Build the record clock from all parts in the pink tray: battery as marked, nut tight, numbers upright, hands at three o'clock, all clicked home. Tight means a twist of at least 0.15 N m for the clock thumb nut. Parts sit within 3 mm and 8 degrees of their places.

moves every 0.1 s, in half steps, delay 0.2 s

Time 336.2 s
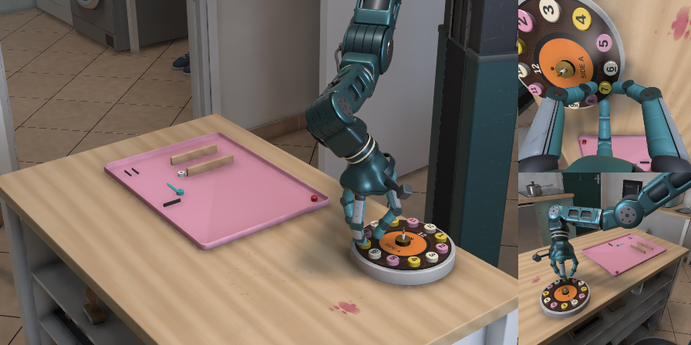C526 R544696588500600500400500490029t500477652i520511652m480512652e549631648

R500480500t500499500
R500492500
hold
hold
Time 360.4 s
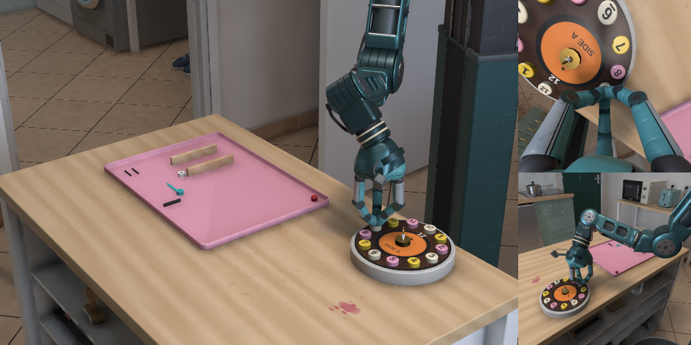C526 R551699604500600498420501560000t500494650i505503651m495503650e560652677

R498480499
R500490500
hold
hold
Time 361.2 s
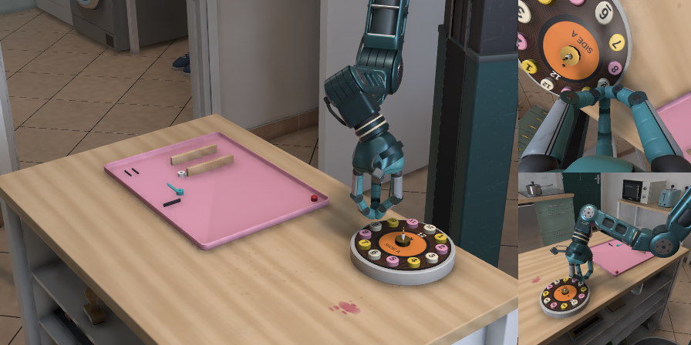C526 R549695607500600500421500561000t500494650i505503651m495503651e559653678

R438500598502510501500t500494502i505503502m495503502
R434500600502510501500
R434502600503510500500
R438502598501508498500
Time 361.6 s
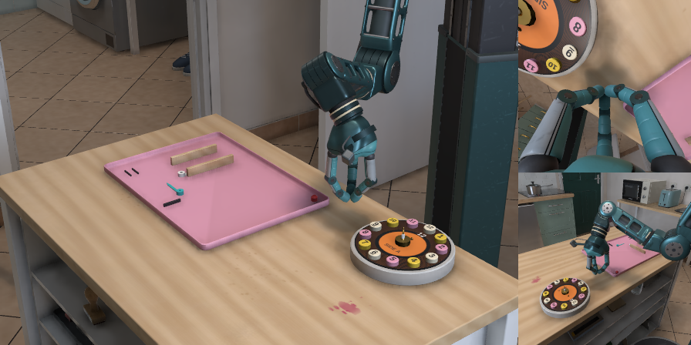C526 R537694626500600499425500566005t500489652i509505653m491505652e559656690

R444506586502508501500t500501500
R455510568502506501500i500500499m501500500
R474508538502504501500
Rt500501500i499499500
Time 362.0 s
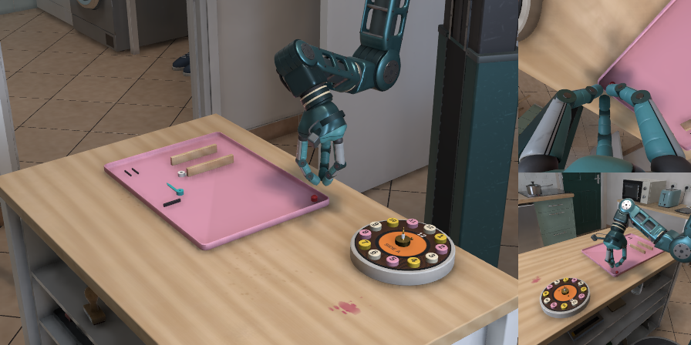C526 R525695644500600499429501570007t500489653i510506653m490506653e560658698

R500500500
hold
R500502500
R500514497
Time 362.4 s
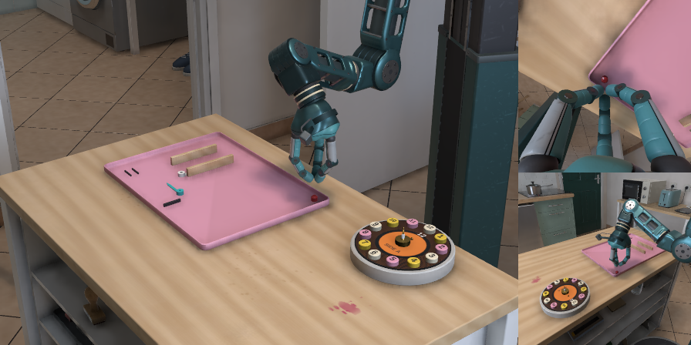C526 R524696645500600500429500571005t500490653i509505653m491505653e560658698

R500526497
R500532497
R501532498
R501526498
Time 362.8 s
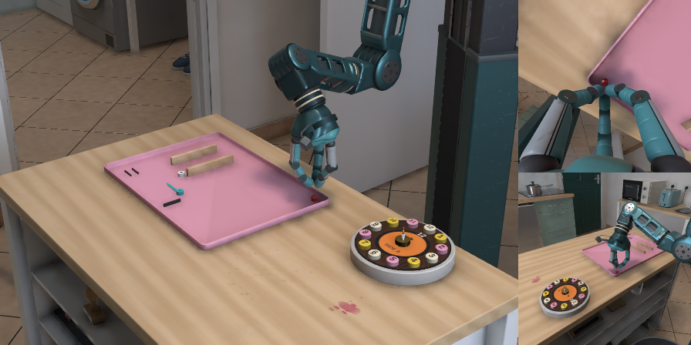C526 R524699645500600500429500571005t500490653i509505653m491505653e560658699

R500522500
R500514500
R497510500
R484504498
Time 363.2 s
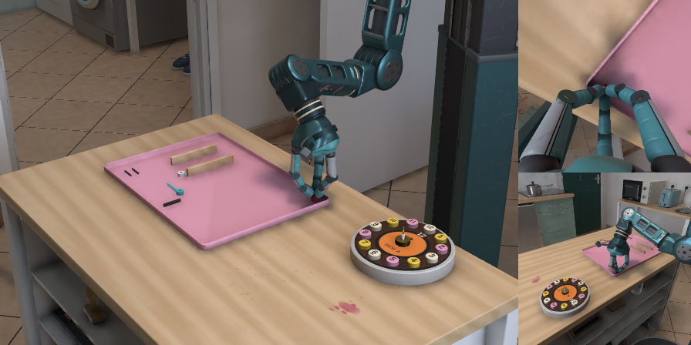C526 R524705645500600500429500571005t500490653i509505653m491505653e561658699

R469500495
R463500493
R460500493
R460500493
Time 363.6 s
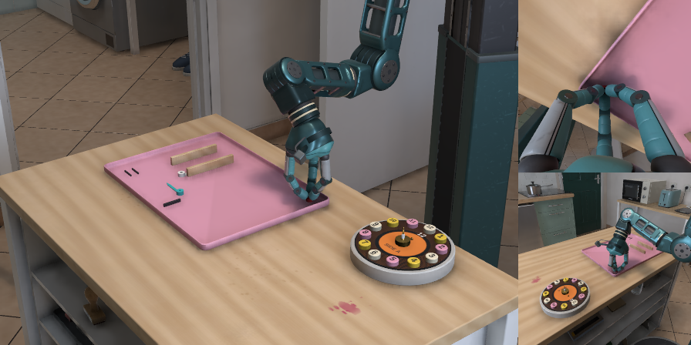C526 R520705644500600500429500571005t500490653i509505653m491505653e559657698

R465498494
R478500496
hold
hold
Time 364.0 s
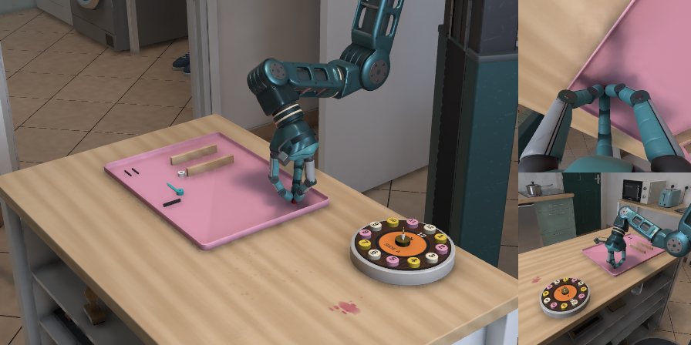C526 R513705643500600500429500571005t500490653i509505653m491505653e553656694

hold
hold
R500492500t500497500i502501500m498501500
R499482502
R489464505500502500500t500498500
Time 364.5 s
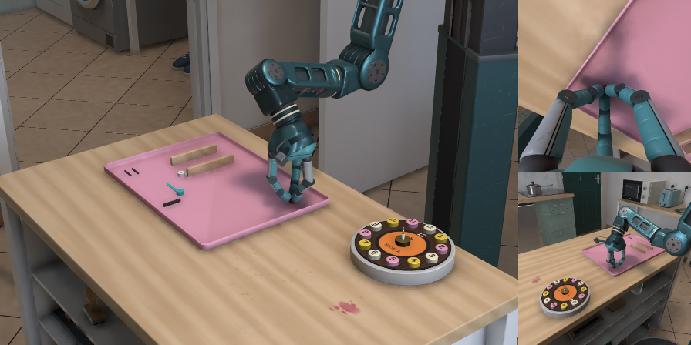C526 R513705643500600500429500571005t500490653i509505653m491505653e553656694

R475454514500506500500
R438464534500514500500
R405486552500522500500
R385498562500526500500
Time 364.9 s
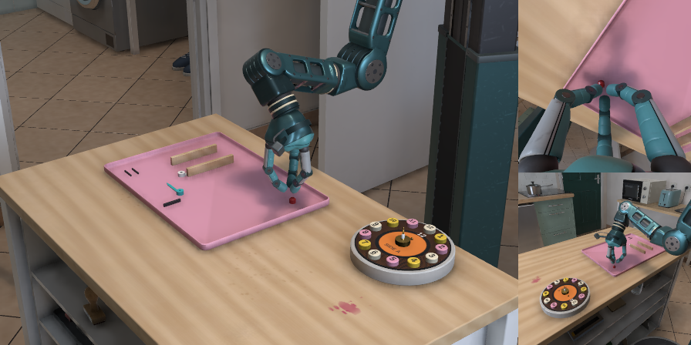C526 R509698644500600500431500573009t500487653i511506653m489506653e549655694

R383500565500524500500
R383500565500522500500
R383498565502520501500
R384498564502518501500
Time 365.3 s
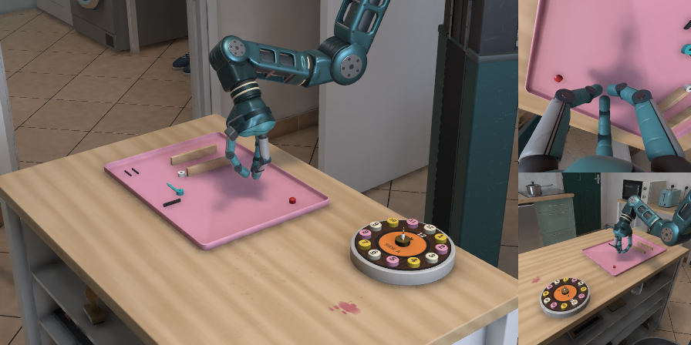C526 R486697657500600499445501583009t500487653i511506653m489506653e535650695

R384498564502514501500
R396500557502512501500
R413500548502508501500
R449500529
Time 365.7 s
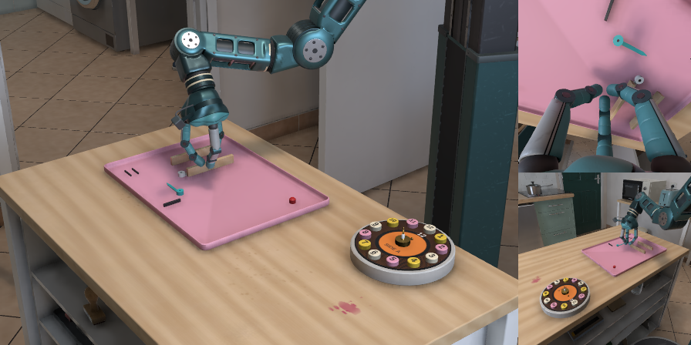C526 R462697670501600500455501589009t500487653i511506653m489506653e517639699

R482498511499502502500
hold
hold
hold
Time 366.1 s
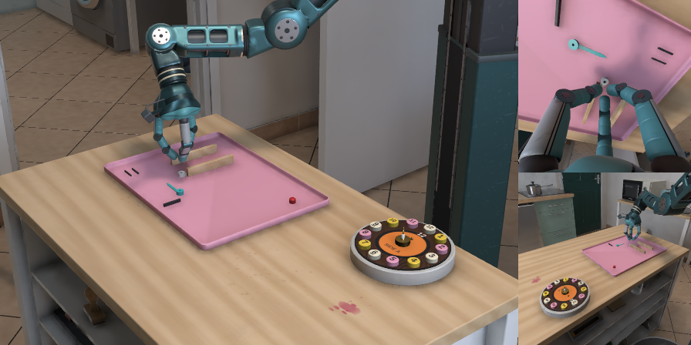C526 R453697675500600500457500590009t500487653i511506653m489506653e511633700

hold
R498514499
R499526502
R499532502
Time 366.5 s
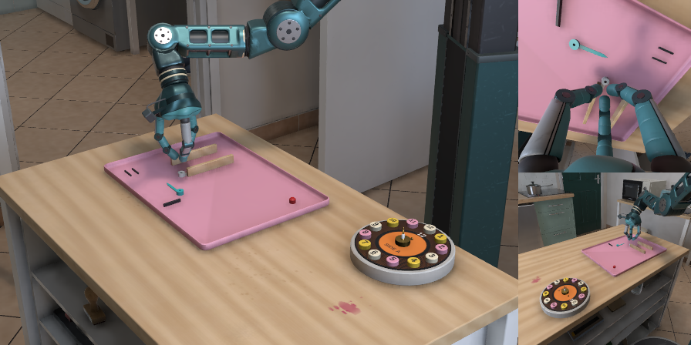C526 R453697675500600500458500591009t500487653i511506653m489506653e511634700

R500532500
R500528500
R500522500
R499514502
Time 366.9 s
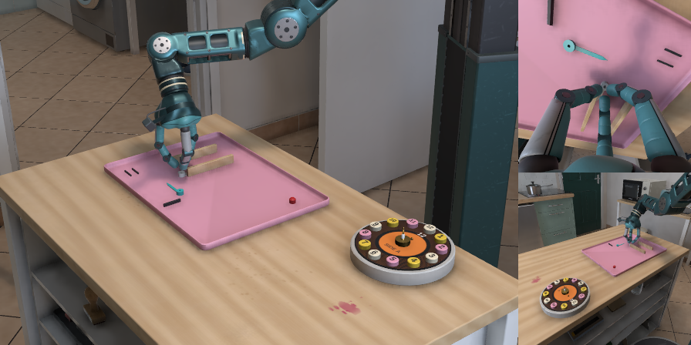C526 R453703675500600500458500591009t500487653i511506653m489507653e510633700

R497508500
R493504502
R489504502
R490502503
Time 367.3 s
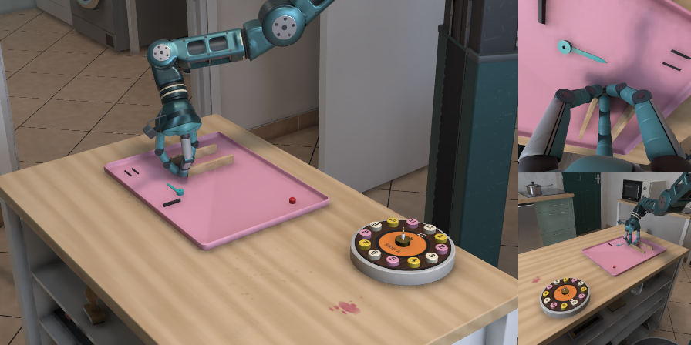C526 R453706675500600500458500591009t500487653i511506653m489507653e508631700

hold
hold
Ri501501500m501500500
hold
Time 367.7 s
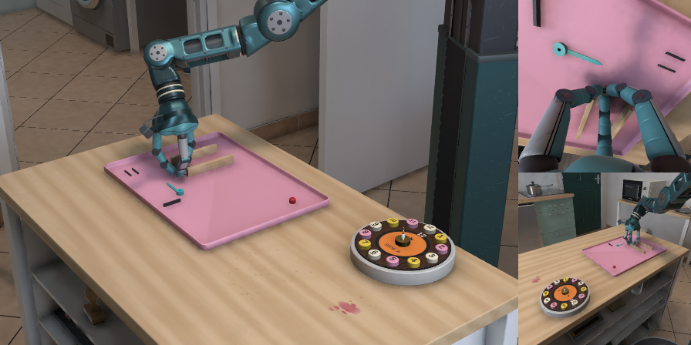C526 R451706676500600500458500591009t500487653i511506653m489507653e506629700

Rt500497500i503502500m498501500
R501494498t500491500i509505500m493504500
R501484498t500489499i510506499m491505499
R500466500500494500500t500494500i506503500m493504500
R500448500500484500500i501501500m497502500
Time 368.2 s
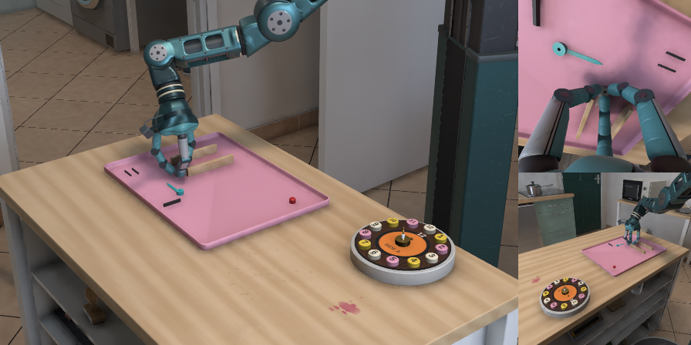C526 R451706676500600500458500591016t500484653i514508652m487508653e507629700

R500432500500466500500
R500430500500452500500t500501500
R500452500501464498500
hold
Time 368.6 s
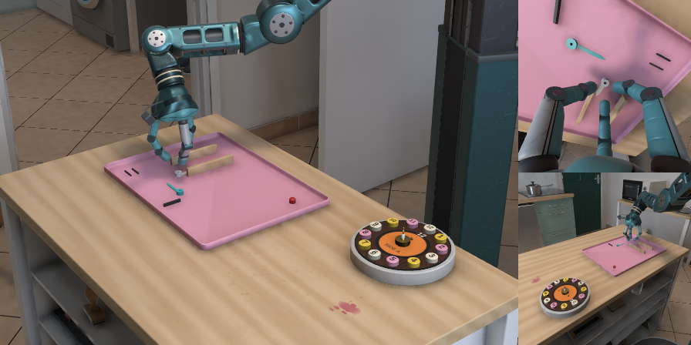C526 R452696676500600500447500585028t500478652i519511652m481511652e507630699

R501498498501498498500
hold
R500500500
R500512500e502512501
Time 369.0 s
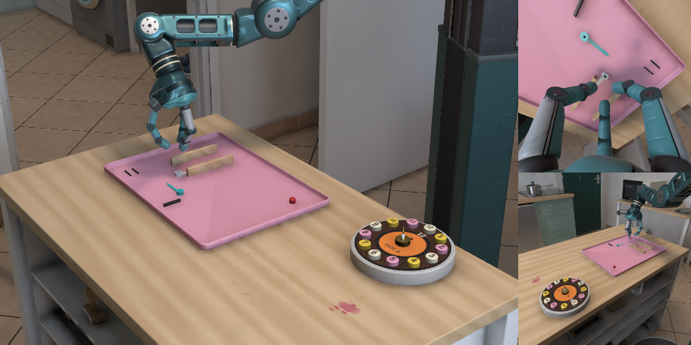C526 R452690676500600500434500575028t500478652i519511652m481511652e505627698

R500528500e502528501
R500542500e502542501
R500544500e502546501
R500536500e500540500
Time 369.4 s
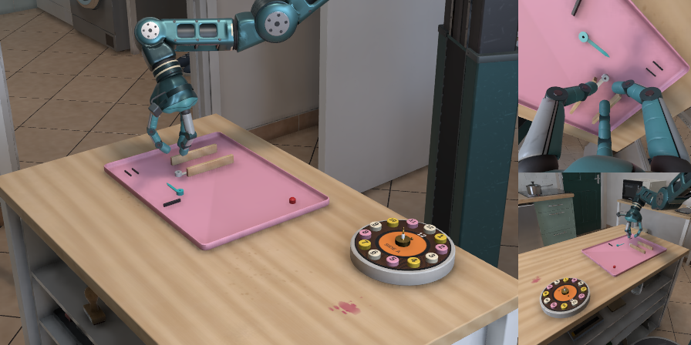C526 R452694676500600500434500576028t500478652i519511652m481511652e505629698

R500520500e500524500
hold
hold
hold
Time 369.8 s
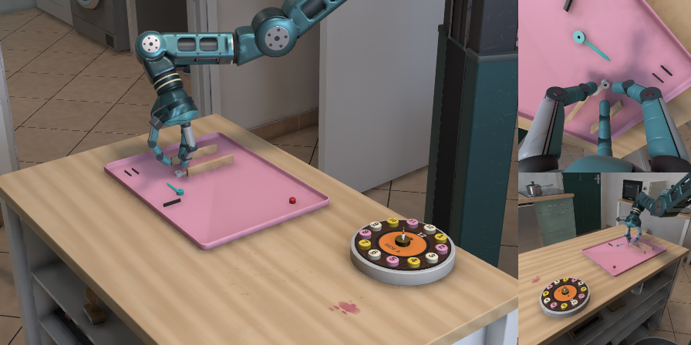C526 R452700676500600500434500576028t500478652i519511652m481511652e505637698

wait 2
Rt500495502i504502502m496502502
Rt500478506i519511506m481511506
Rt500459504i538522504m462522504
Rt500449499i546527499m454526499
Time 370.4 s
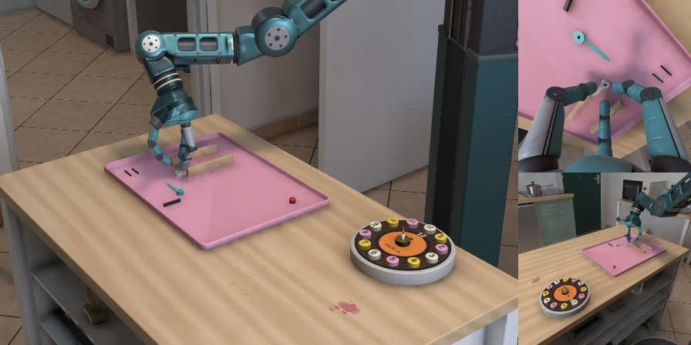C526 R452700676500600500434500576033t500475654i521512653m478512653e505637698

Rt500461495i536521495m464521495
Rt500477495
Rt500491497
hold
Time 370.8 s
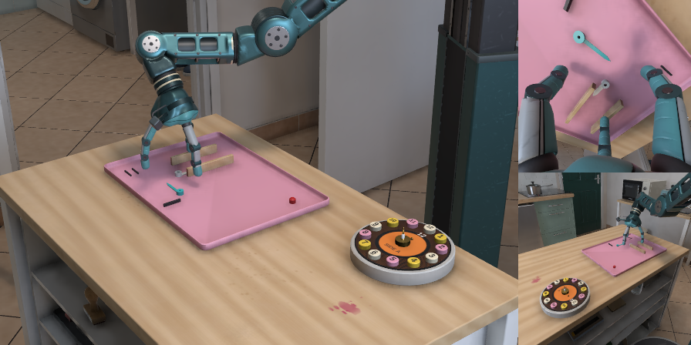C526 R452700676500600500434500576142t500421654i569540655m431540655e505637698

Rt500500499
Rt500503500i497498499m503498499
Rt500514502i492495501m508496501
Rt500535507i473484506m526485506
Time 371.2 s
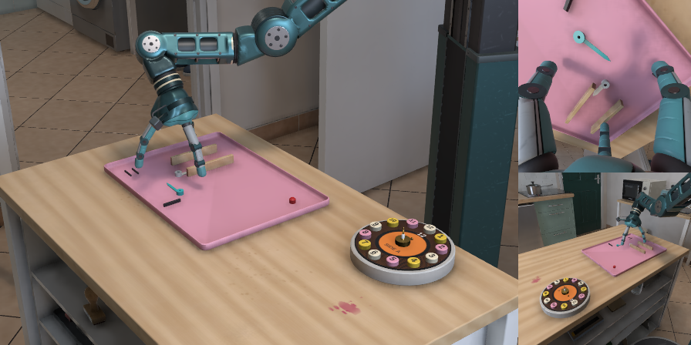C526 R452700676500600500434500576148t500416652i573542653m427542653e505637698

Rt500537505i471483504m529483504
Rt500530501i471483502m529483502
Rt500517498i479488498m521488498
Rt500512496i485491496m516491496
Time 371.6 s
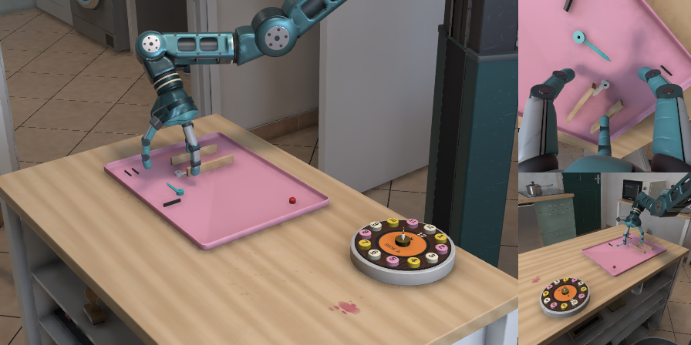C526 R452700676500600500434500576087t500452659i546526658m453527658e505637698

Rt500510495i490494495m511494495
Ri494497497
hold
hold
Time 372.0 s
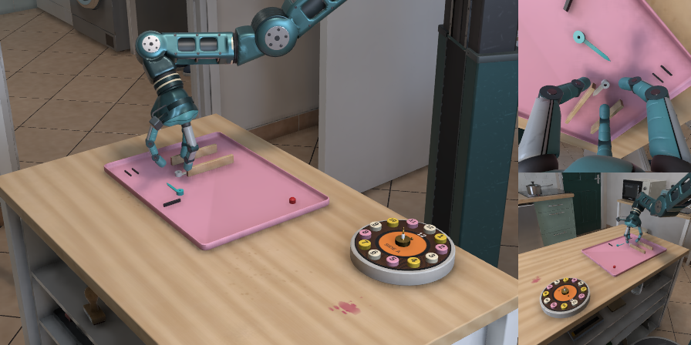C526 R452700676500600500434500576048t500468654i528516654m472516654e505637698

R499510502t500489495i509505494m491505495
R499520502t500493490i505503487m495503488
R499526502t500499486i501501485m499501485
R500526500t500507489i495497490m505497490
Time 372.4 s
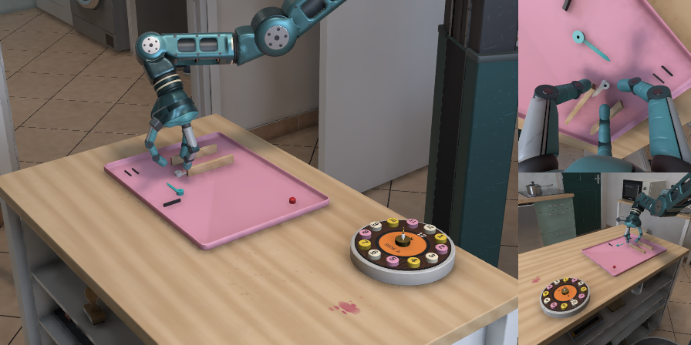C526 R452701676500600500434500576051t500465650i528516649m471516649e505637698

R500528500t500508494i492495495m508495495
R500530500i492495499m508495499
R498526499t500503499i495497499m505497499
R500518500t500504500i497498500m503498500
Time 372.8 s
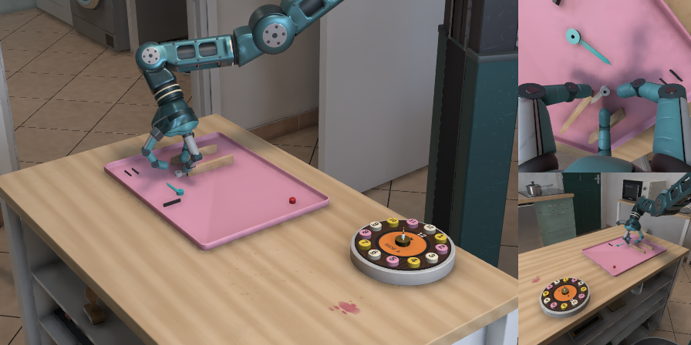C526 R451707676500600500434500576039t500472637i523513637m477514637e504635698

R500510500t500505500
R500508500t500502498i493496497m507496497
Rt500501500i499500500m501500500
Rt500503498i495497497m505497497
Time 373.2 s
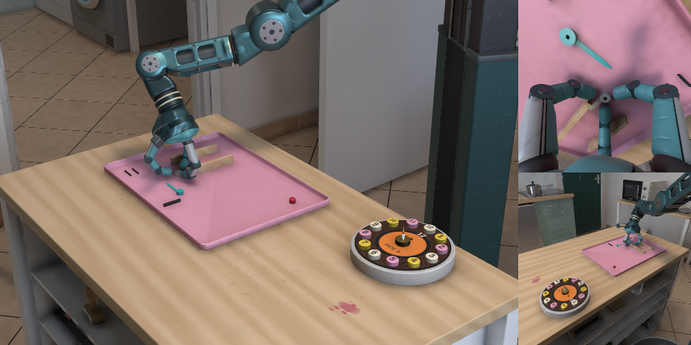C526 R452710676500600500434500576029t500477637i519511636m481511637e502633698

Rt500502501i503502501m497502501
hold
Rt500501501i499500502m501500502
Rt500505500i497498501m503498501
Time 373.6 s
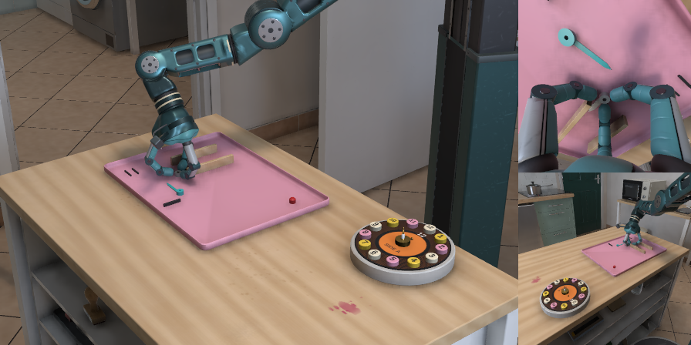C526 R451711676500600500434500576025t500479636i518510635m482510636e502633698

Rt500505500m504498500
Rt500505500i496497500m505497500
Rt500504500i496498500
Rt500504500i496497500m504498500
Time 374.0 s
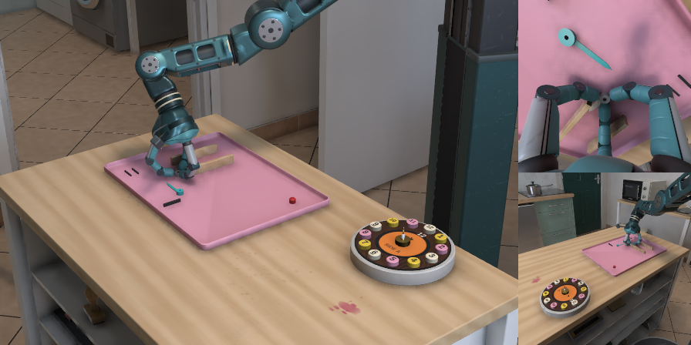C526 R451711676500600500434500576016t500484636i514508636m486508636e502633698

Rt500499500i499500500m501500500
Rt500500499i497498498m503498498
Rt500503497i495497495m506497495
Ri495497496m505497496
Rt500504498i495497497m505497497
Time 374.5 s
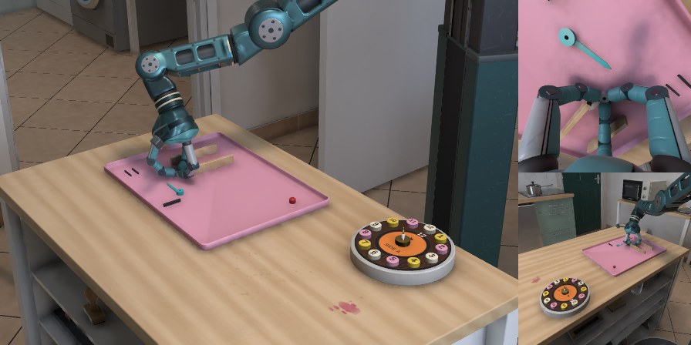C526 R451711676500600500434500576012t500485636i512507636m489507636e502633698

hold
hold
hold
R500496500
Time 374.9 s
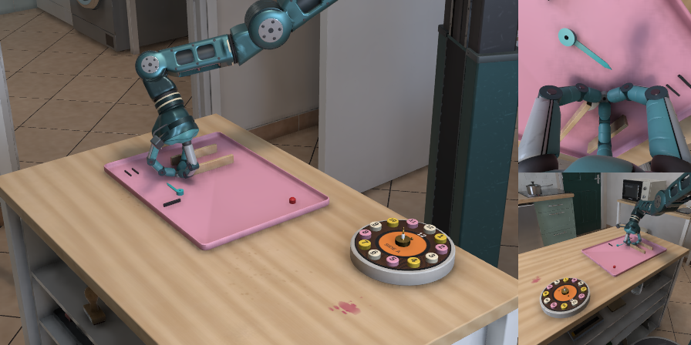C526 R451711676500600500434500576011t500486636i512507636m489506636e502633698

R500490500499500502500
R500484500497500510500
R502480501496500519500
R504478501494500525500
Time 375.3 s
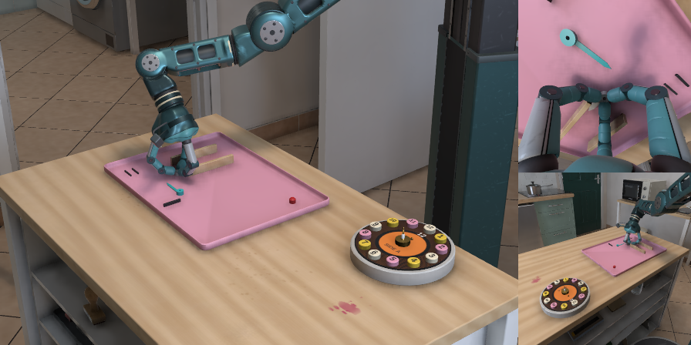C526 R451709676499600500434500575011t500486636i512507636m489506636e503634698

R504472501491500533500
R504466501488500543500
R506460502487498548500
R507452500495478554500
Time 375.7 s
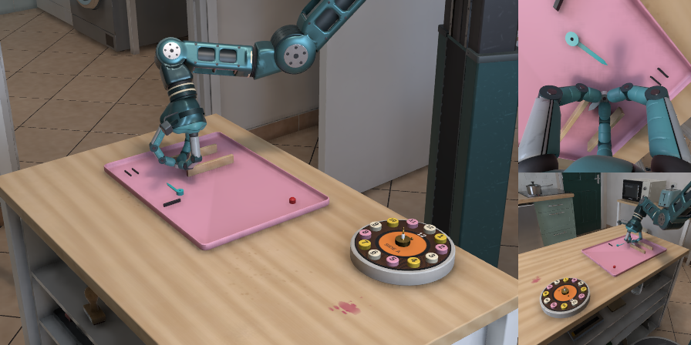C526 R451704676479598494435491576011t500486636i512507636m489506636e515648700

R508444499509454559500
R513444492524438562500
R518448489532436561500
R526456482540436557500
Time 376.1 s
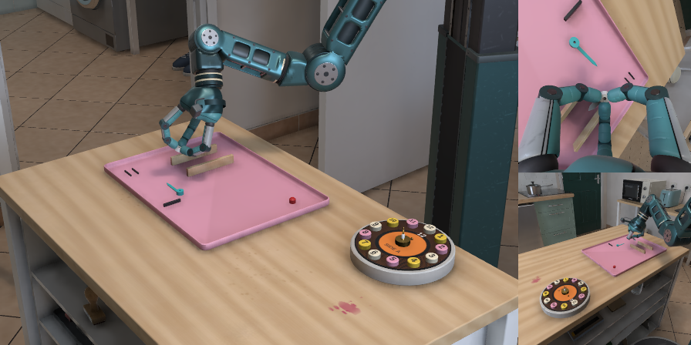C526 R452694676446583485429464561011t500486636i512507636m489506636e531659703

R535466476545436553500
R541478468551436545500
R545490466558436540500
R547496463562436533500
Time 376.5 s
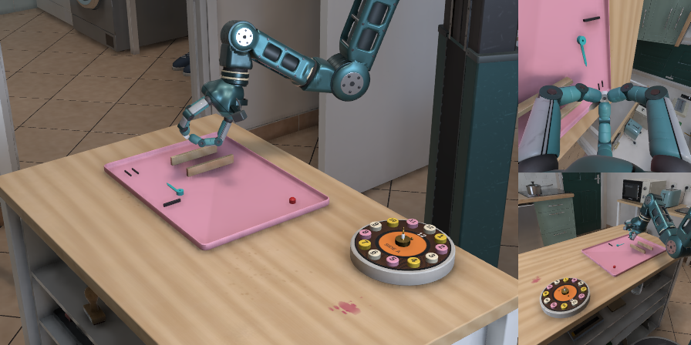C526 R459684670425561475436423505011t500486636i512507636m489506636e548665701

R548500461565436526500
R548500461567436520500
R548502461567434514500
R550504460566434509500
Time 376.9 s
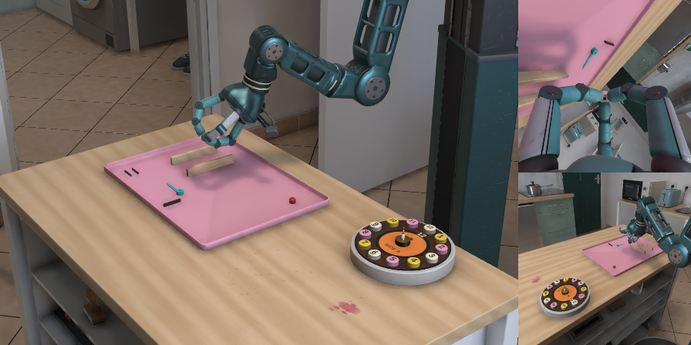C526 R469684662426559467464425445011t500486636i512507636m489506636e556667700

R551506458565432503500i495496496m504497497
R551508458564430497500
R552508456562428491500
R553510455558426488500
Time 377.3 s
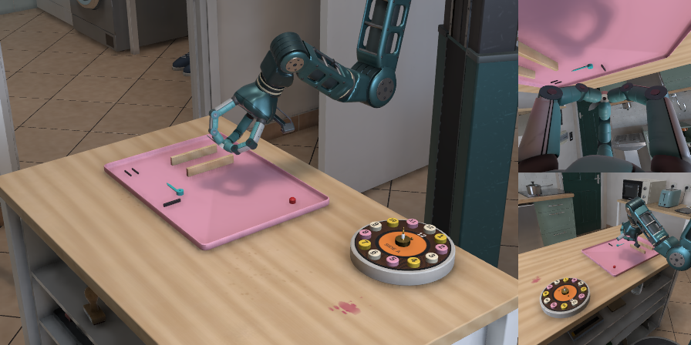C526 R479685654441573465503459409011t500486636i512507636m489506636e558667696

R553510455555424486500
R554512453552422483500
R557512450549420481500
R560516449545420479500
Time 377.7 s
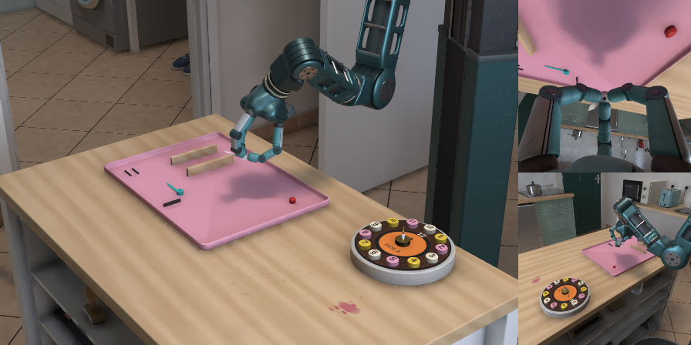C526 R489687646463588471544490411011t500486636i512507636m489506636e557666692

R561516448545420476500
R566516444541418475500
R572514439534416478500i495496496m504497497
R584510433522412487500i495496496m504497497
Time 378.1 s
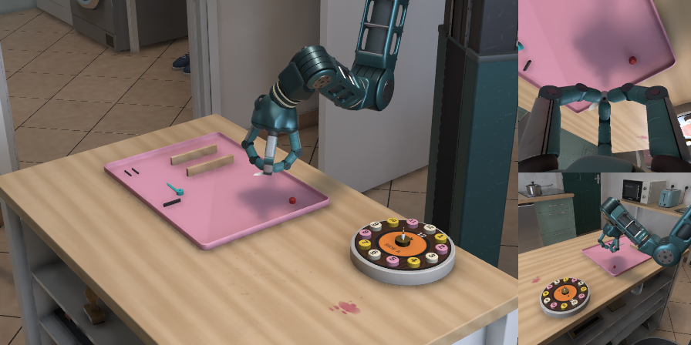C526 R504691634492599492589503454011t500486636i512507636m489506636e555663682

R594502425509408494500i495496496m504497497
R604500423501412498500i495496496m504497497
R606498419498418499500i495496496m504497497
R608500418498428499500i495496496m504497497
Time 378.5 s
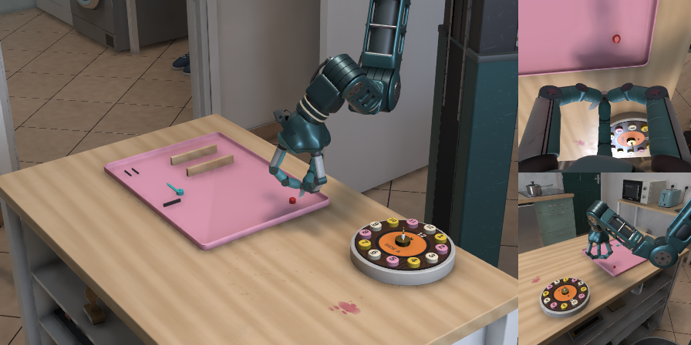C526 R523692620500600501599500515011t500486636i512507636m489506636e561663678

R607500415498436499500i495496496m504497497
R607500415497446498500i495495496m504497497
R607500415497456498500i495496496m504497497
R596506427498466499500i496496496m504497497
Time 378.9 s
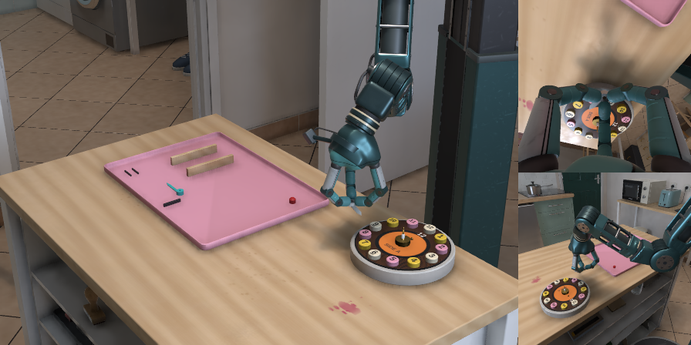C526 R542693605499600501584500555011t500486636i512507636m489506636e565662675

R579512439498474499500i496496496m504497497
R549510464498486499500i496496496m504497497
R519504484i496496496m504497497
Rt500502499i496496497m503497498
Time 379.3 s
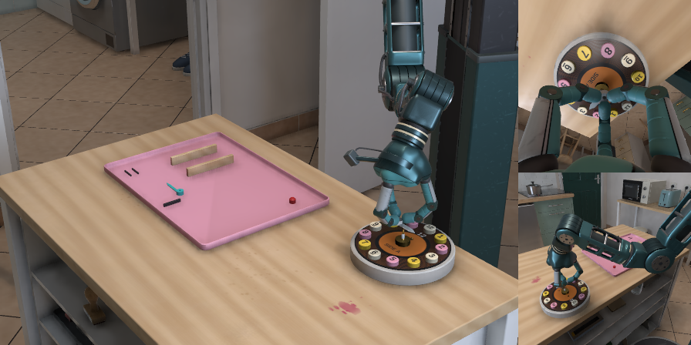C526 R561694591500600501569500573011t500486636i512507636m489506636e571658666

Ri497497498m502498499
Ri497497498m502498499
Ri497497498m502498499
Rt500503498i495495496m504496497
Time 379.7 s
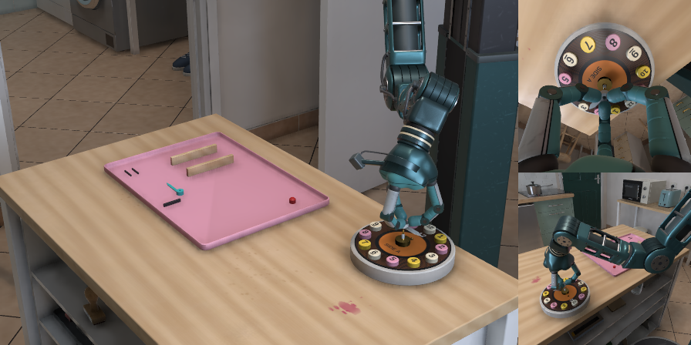C526 R562694590500600500569500573011t500486636i512507636m489506636e572658665

R499504502500496500500t500505497i493494494m507495495
R499508502i493493494m507494494
R499512502i493493494m507494494
R500512500i493493493m507494494
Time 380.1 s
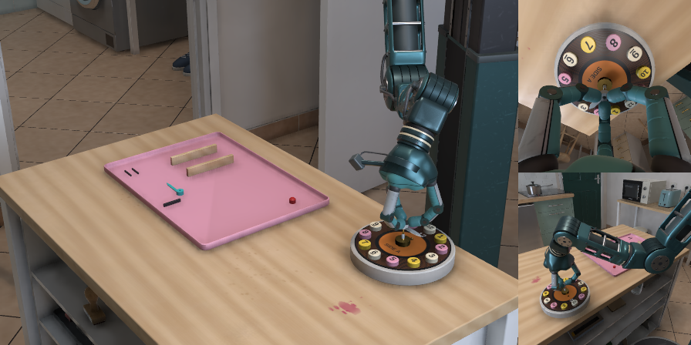C526 R562695590500600500567500574010t500486636i512507636m489506636e572658665

R500514500i493493493m507494494
R500514500i493493494m507494494
R500514500i493493494m507494494
R500512500i493493494m507494494
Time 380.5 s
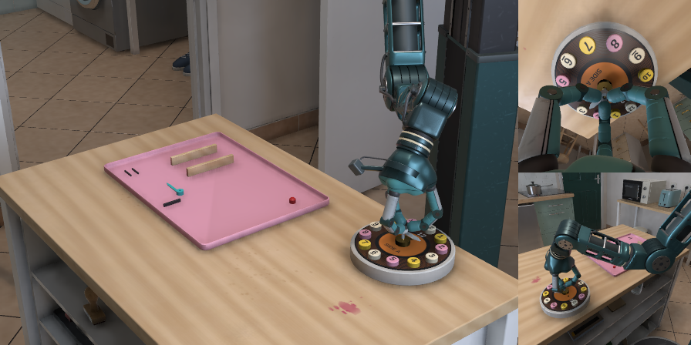C526 R562698590500600500567500574010t500486636i512507636m489506636e572658666

R500512500i493493494m507494494
R500512500i493493494m507494494
Ri493493494m507494494
Rt500506496i492493493m507494494
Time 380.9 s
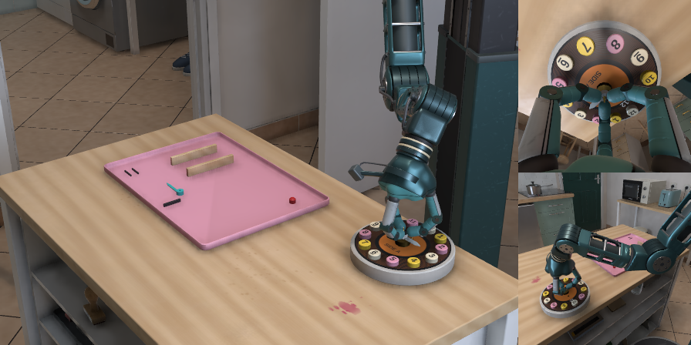C526 R562700590500600500567500574010t500486636i512507636m489506636e572658667

Rt500507495i491492492m508493493
Rt500508494i490491491m510493492
R500506500t500511492i486489487m513491488
R500508500t500512492i485489487m514490488
R500512500i485489486m514490487
R500516503i485488486m515490487
R500518503i485488487m515490488
